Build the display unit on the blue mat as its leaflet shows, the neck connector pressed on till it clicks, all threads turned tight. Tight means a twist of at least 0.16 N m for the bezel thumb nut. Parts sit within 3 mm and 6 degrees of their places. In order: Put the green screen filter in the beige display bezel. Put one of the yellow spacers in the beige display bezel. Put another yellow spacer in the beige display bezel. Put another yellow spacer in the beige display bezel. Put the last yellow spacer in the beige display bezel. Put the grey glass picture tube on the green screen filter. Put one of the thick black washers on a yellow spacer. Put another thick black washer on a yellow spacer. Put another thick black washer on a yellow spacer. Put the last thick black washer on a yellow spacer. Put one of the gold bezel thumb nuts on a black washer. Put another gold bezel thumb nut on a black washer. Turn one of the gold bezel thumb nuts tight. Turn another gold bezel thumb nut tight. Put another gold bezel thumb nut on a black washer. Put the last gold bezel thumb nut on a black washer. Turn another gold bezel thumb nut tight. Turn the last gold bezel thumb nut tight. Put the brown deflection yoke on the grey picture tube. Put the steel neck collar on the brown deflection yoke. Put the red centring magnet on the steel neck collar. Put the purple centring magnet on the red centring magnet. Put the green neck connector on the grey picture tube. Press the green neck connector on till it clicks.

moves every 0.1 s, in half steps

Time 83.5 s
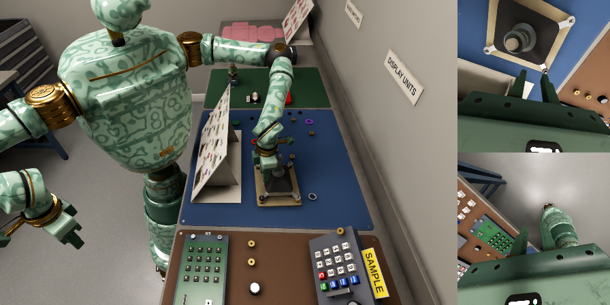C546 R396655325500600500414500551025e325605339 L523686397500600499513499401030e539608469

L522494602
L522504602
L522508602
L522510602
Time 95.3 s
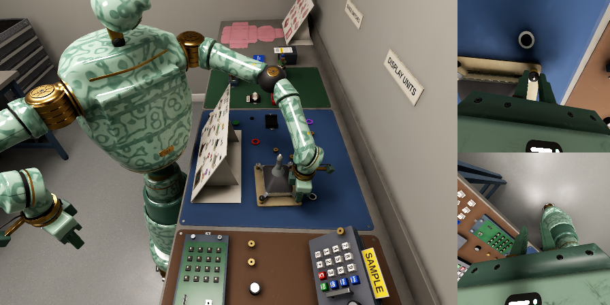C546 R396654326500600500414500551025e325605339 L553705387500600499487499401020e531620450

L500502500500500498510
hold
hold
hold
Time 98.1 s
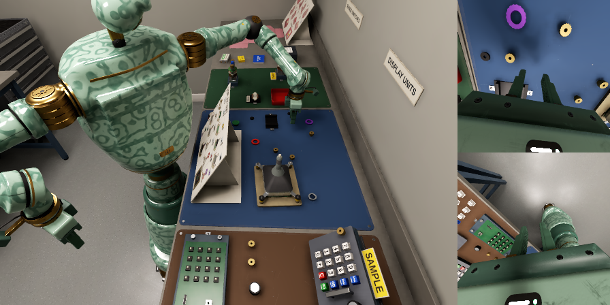C546 R396654326500600500414500551025e325605339 L567701495500600499488499401033e520609535

L511512599
L509514597
L509518589
L509520572
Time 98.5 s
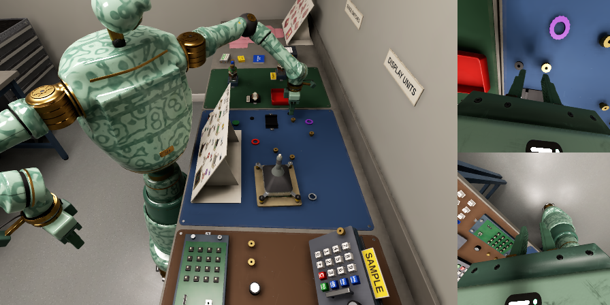C546 R396654326500600500414500551025e325605339 L569705515500600499488499401033e515608540

L507522557
L504520536500500500500
L502516517
L501510506
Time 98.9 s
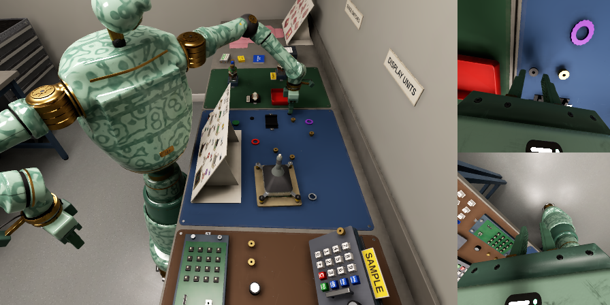C546 R396654326500600500414500551025e325605339 L570709522500600499488499401033e515608540

hold
hold
hold
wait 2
L499512498
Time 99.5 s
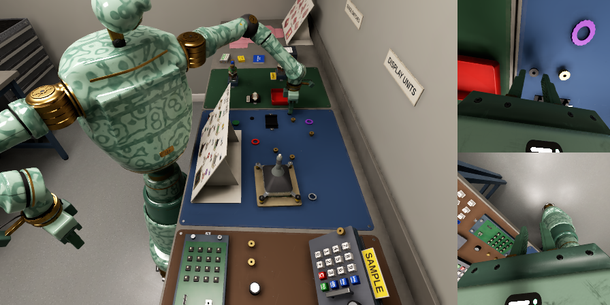C546 R396654326500600500414500551025e325605339 L570709522501600499488499401033e515608539

L499524498500502498500
L498522500
L500514502
L500506502
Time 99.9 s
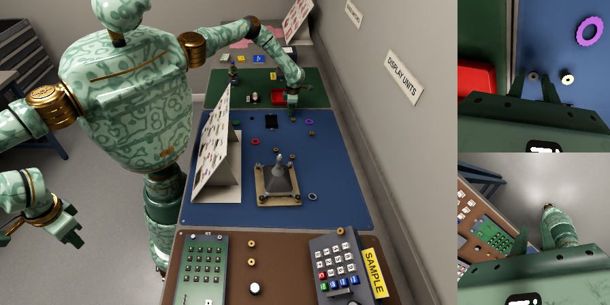C546 R396654326500600500414500551025e325605339 L570714522501600500487500401033e518609537

hold
hold
L500500500500500500483
hold
hold
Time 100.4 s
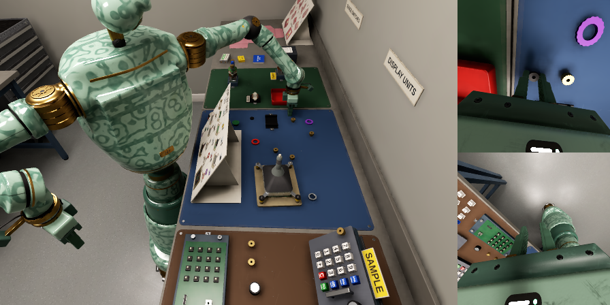C546 R396654326500600500414500551025e325605339 L570714522501600500487500401020e518609537

hold
hold
L500498500500500500494
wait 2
L498500500
L497490497
L496474491
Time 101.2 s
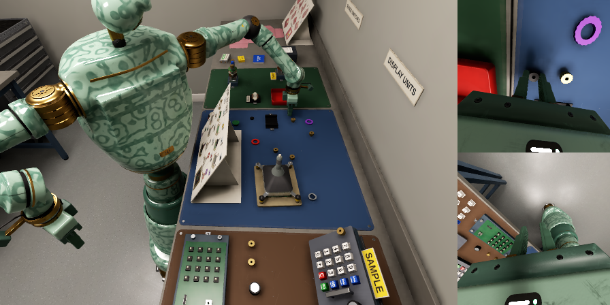C546 R396654326500600500414499551025e325605339 L570712522501600500487500401020e517609538

L486462474500506500500
L472462446500514500500
L460470426500520500500
L457478415500522502500
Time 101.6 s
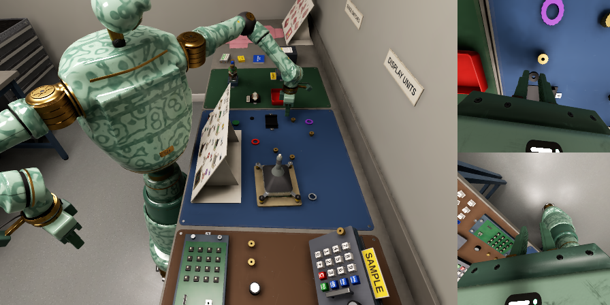C546 R396654326500600500414500551025e325605339 L563705509502600500476500403020e513607542

L456482411500522502500
L453484412500522500500
L452486410500522500500
L454488410500522502500
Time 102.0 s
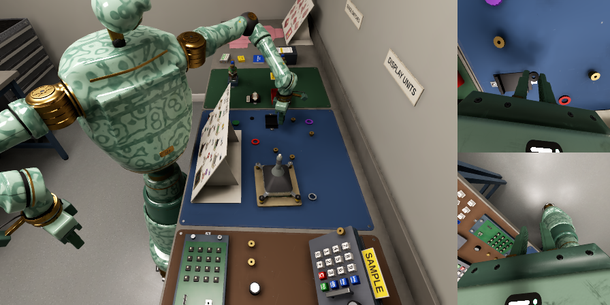C546 R396654326500600500414499551025e325605339 L554702492501600500462501407020e516606539

L454488410500522502500
L453488412498522500500
L453488412498522500500
L454486410500524502500
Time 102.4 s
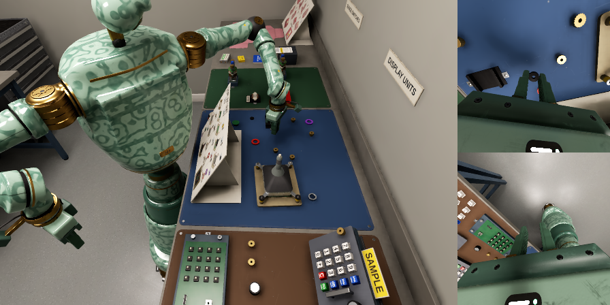C546 R396654326500600500414500551025e325605339 L542699469501600499445500417020e522609532

L454486410500522502500e542510444
L454488410500522500500e542506436
L454488410500522500500
L453490412500522500500
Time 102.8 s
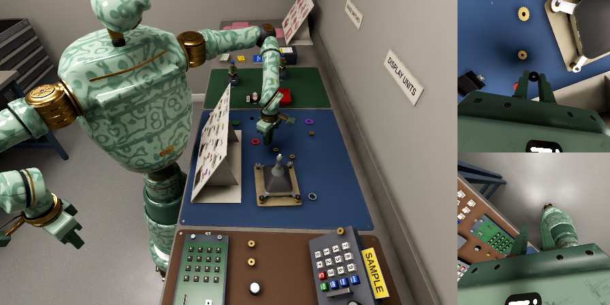C546 R396655326499600500414499551025e325605339 L532696449501600500431501427020e531611518

L455492413500522502500
L457496415500520502500
L462506427498516500500
L470516445498512500500
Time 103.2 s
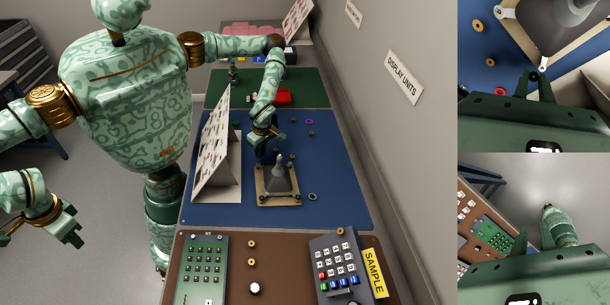C546 R396655325499600500414499551025e325605339 L523697432501600500422500437020e538614499

L481522467
L493520486
L499514498
L500506502
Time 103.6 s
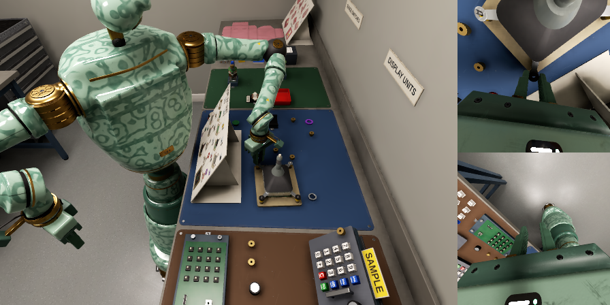C546 R396654326500600500414500551025e325605339 L521701429500600499421500438020e538616494

hold
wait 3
L500500500
L500504500
L500506502
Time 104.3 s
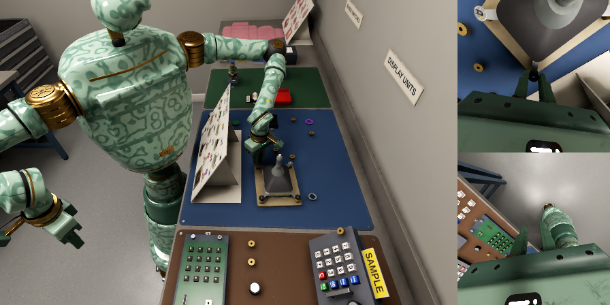C546 R396654326500600500414500551025e325605339 L521701429500600499421500438020e538616494

L500508502
L500510502
L500512500
L500512500
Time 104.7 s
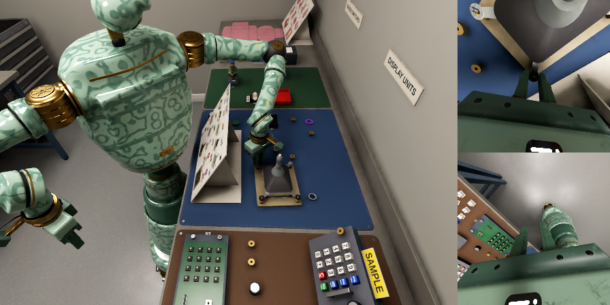C546 R396655326500600500414500551025e325605339 L521704429500600499421500438020e538618493

L500510500
L500506502
hold
hold
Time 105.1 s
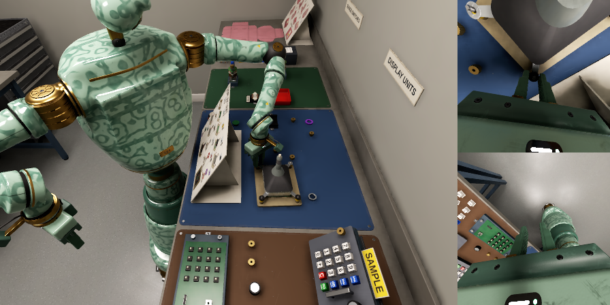C546 R396655325500600500414500551025e325605339 L521705429500600499421500438020e538618493

L500500500500502500510
hold
hold
hold
L500496500
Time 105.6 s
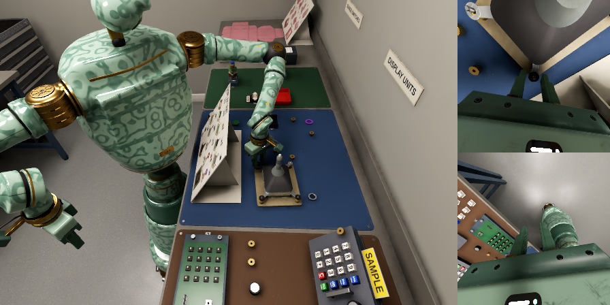C546 R396654326500600500414500551025e325605339 L521705429500600499421500439030e538618493

L500482500
L504464499
L511444497
L519428497
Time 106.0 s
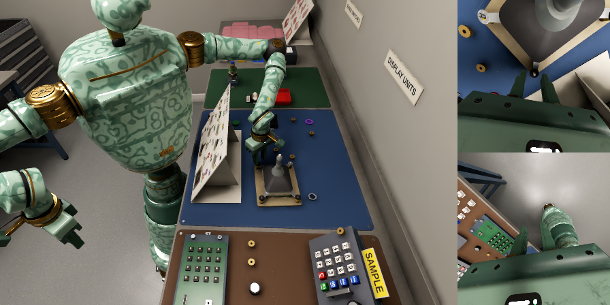C546 R396655326500600500414500551025e325605339 L522698429500600499421500439030e538615495

L524418494
L525418492502498500500e502458509
L525422492e501462504
L525430492e501468506
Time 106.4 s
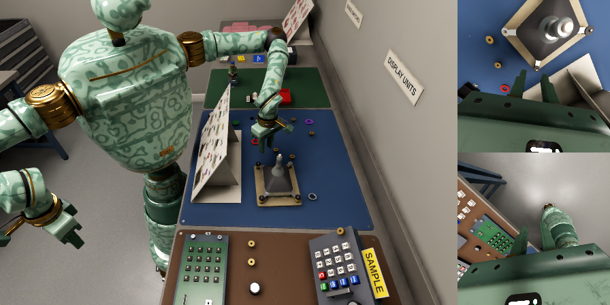C546 R396654326500600500414500551025e325605339 L527682427500600499421500439030e539607497

L520446493
L518458494
L514472493
L509484496
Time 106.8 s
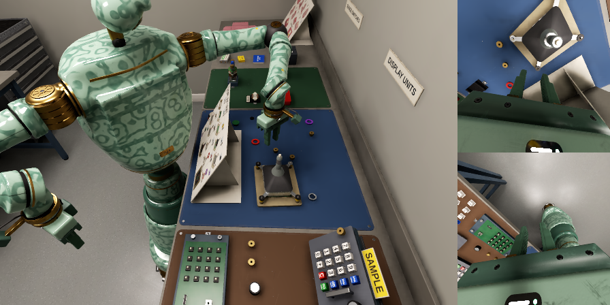C546 R396654326500600500414500551025e325605339 L532670425500600500421500438030e538603497

hold
L500498500
hold
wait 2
B500500503
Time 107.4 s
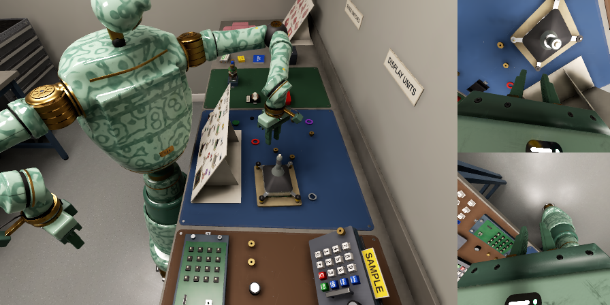C546 R396655326500600500414500551025e325605339 L532669425500600500421500438030e539602497

B500500509
B500500516
B500500521
B500500527
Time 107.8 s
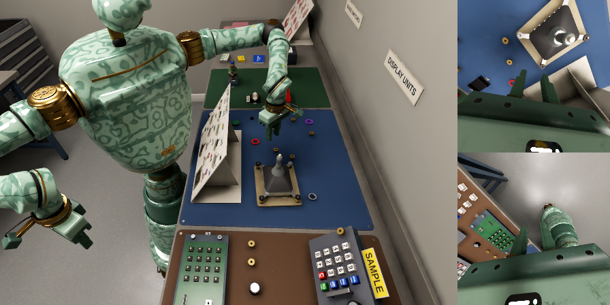C546 R402655325500600500411500546025e330605335 L533669432500600500425500434030e536602503

B500500532
B500500538
B500499543
B500499548
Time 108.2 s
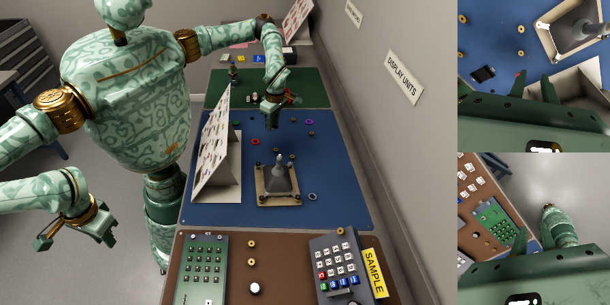C546 R418654325499600500406499534025e344605327 L535669447500600500433500425030e529602517

B500500552
B500500557
B500500562
B500500567
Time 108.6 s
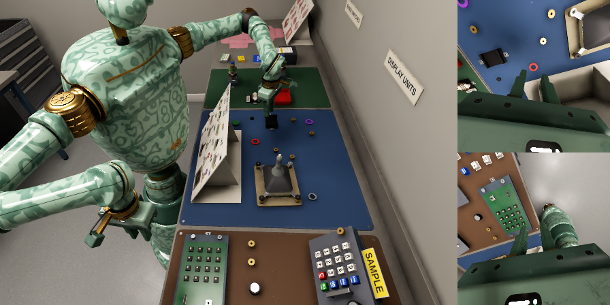C546 R437655328499600500402499520025e366605317 L534669466500600500446500416030e516602537

B500500569
B500499573
B500499576
B500500577
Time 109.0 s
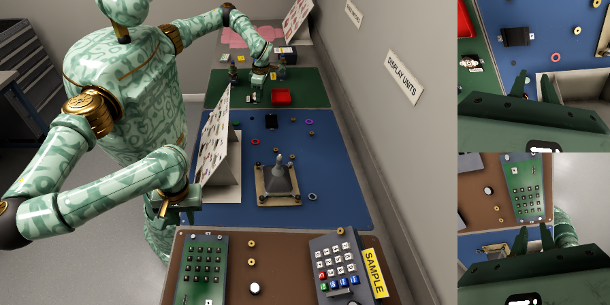C546 R467655338499600500400499494025e397605311 L525669497500600500468500405030e494602558

B500500581
B500500581
B500500582
B500499584
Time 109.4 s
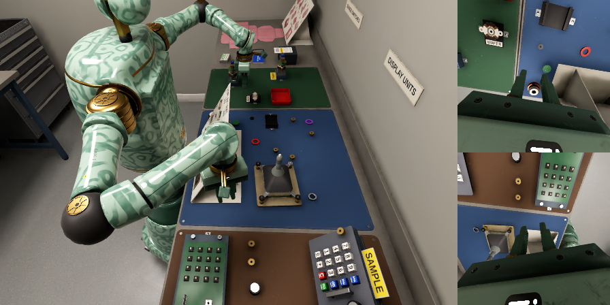C546 R493655357499600500405499469025e432605312 L510669525500600500493500400030e465602576

B500499584
B500500585
B500500584
B500500582
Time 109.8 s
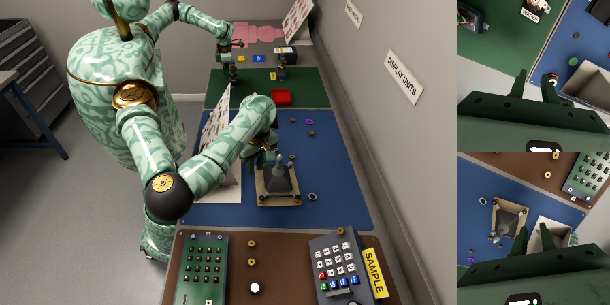C546 R512655378499600500414499449025e467605323 L491669545500600500516500401030e430602586

B500500582
B500499581
B499499578
B500500575
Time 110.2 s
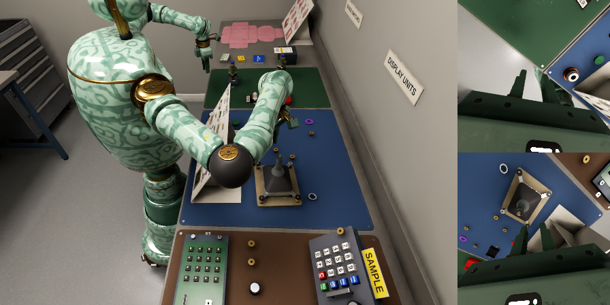C546 R528655409500600500431499427025e496605340 L461669564500600500542500409030e397602587

B500500573
B500500569
B500500566
B500499562
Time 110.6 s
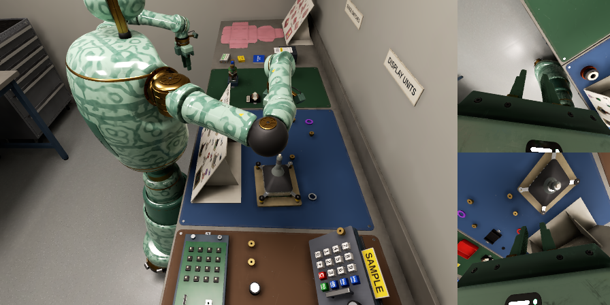C546 R534654434500600499448499414025e517605362 L436669572500600500560500420030e367602581

B500499556
B500500552
B500500548
B500500542
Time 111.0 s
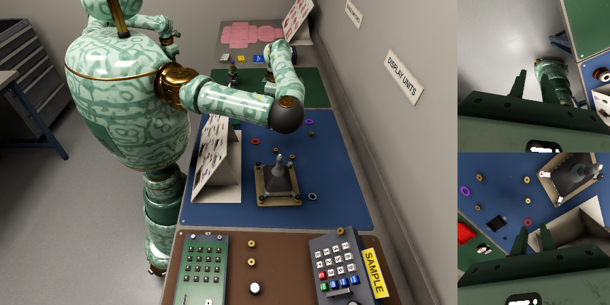C546 R535654454500600499462499407025e530605380 L417669575500600500572500431030e347602572

B500500537
B500500531
B500500526
B500500520
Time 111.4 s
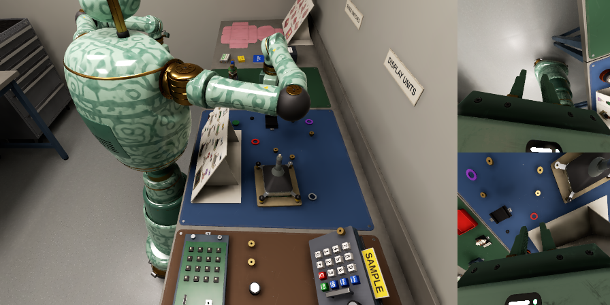C546 R534654465500600499471499404025e537605393 L406669575500600500578500438030e335602565

B500500514
B500500508
hold
hold
hold
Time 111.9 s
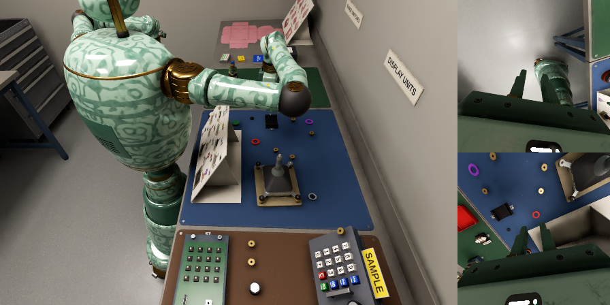C546 R534655468500600499473499404025e538605397 L403669575500600500579500439030e332602563

E492500
E475499
E451498
E424497
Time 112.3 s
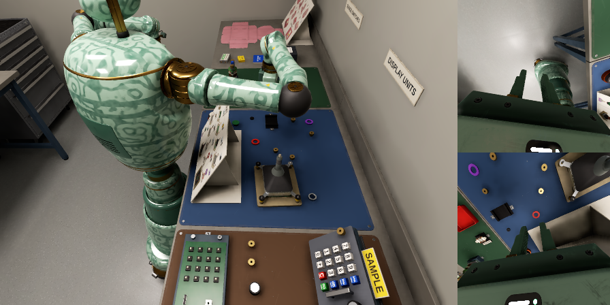C546 R534654468500600500473500404025e538605397 L403669575500600500579500439030e332602563

E398496
E375495
E356495
E341494
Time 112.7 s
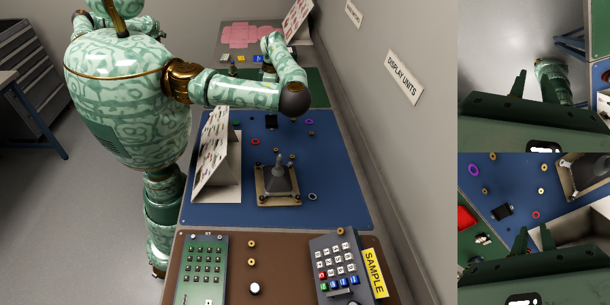C546 R534654468500600500473500404025e538605397 L403669575500600500579500439030e332602563

E332494
E328493
E330494
E338494
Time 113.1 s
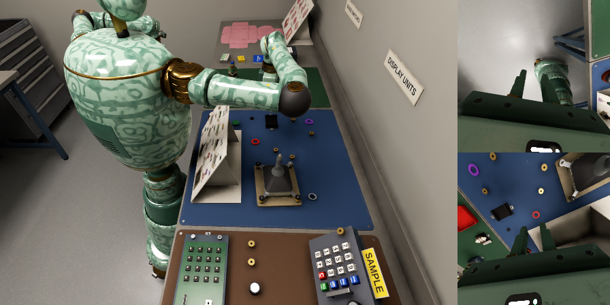C546 R534655468500600500473500404025e538605397 L403669575500600500579500439030e332602563

E351495
E369495
E392496
E418497
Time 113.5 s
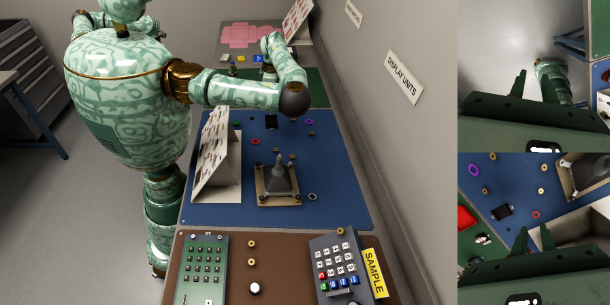C546 R534654468500600500473500404025e538605397 L403669575500600500579500439030e332602563

E447498
hold
hold
hold
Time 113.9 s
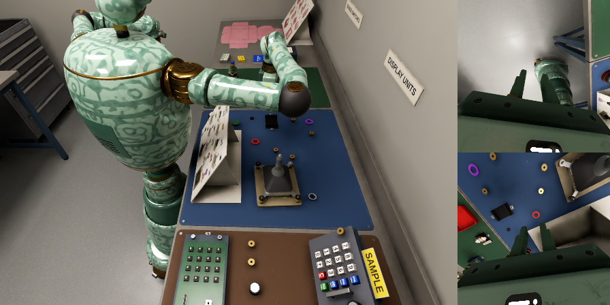C546 R534654468500600500473500404025e538605397 L403669575500600500579500439030e332602563

hold
hold
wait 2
R495512512
R492526529
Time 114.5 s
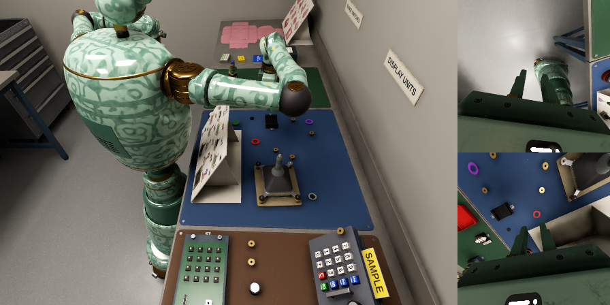C546 R533656470500600499473499404025e539605398 L403669575500600500579500439030e332602563

R487542545
R484554559500500500503
R482560567
R482562569
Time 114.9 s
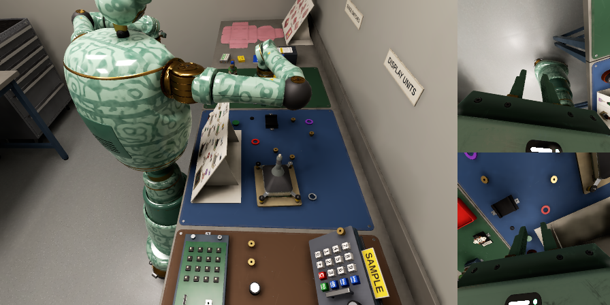C546 R530669483500600499473499404028e542609411 L403669575500600500579500439030e332602563

R480564569
R480564569502500500504
R480566569
R480566569
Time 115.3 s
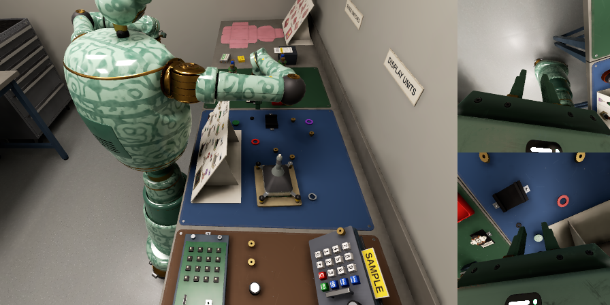C546 R526681496500600499473499404032e543617428 L403669575500600500579500439030e332602563

R480568567
R482572563
R485572555
R489570547
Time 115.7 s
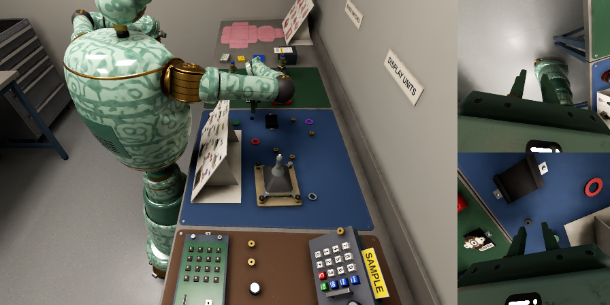C546 R522699511500600499473499404032e539626443 L403669575500600500579500439030e332602563

R492562533
R495552518
R499536510
R498522504
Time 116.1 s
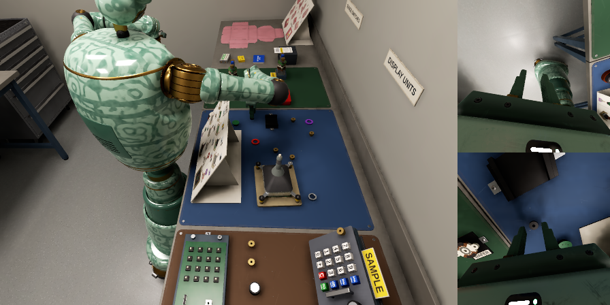C546 R521709515500600499473499404032e535632449 L403669575500600500579500439030e332602563

hold
R500502500
hold
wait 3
R498510498
